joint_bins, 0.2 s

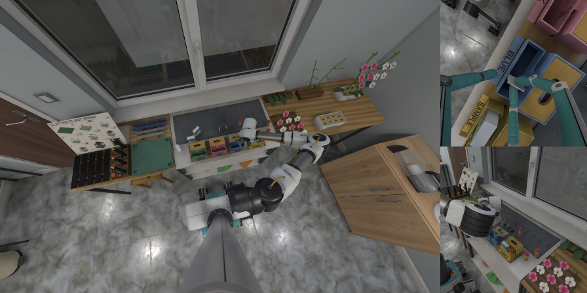R joints 69 67 -98 125 68 -70 60, 433 -275 841, 0 7 -100, 100 3 0, 21, tips 0 -38 199, 7 4 199, -5 3 199. Torso joints 431. Base. Camera 36 -22 1930, 35 -8 -93, -22 -97 0

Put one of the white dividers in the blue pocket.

126 127 127 126 126 130 128 32 128 128 128 128 128 128 128 128 128 128 128 128 128
